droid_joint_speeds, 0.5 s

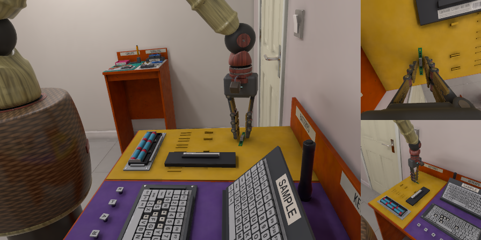R joints 13 39 30 70 0 39 -68, 683 -155 28, 0 0 -100, -82 57 -1, 20. Torso joints 256. Camera 346 -828 394, 20 90 -39, 96 -25 -11

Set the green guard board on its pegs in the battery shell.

[0.01, 0.01, 0.00, 0.00, 0.02, -0.01, -0.02, 1.00, 0.000]
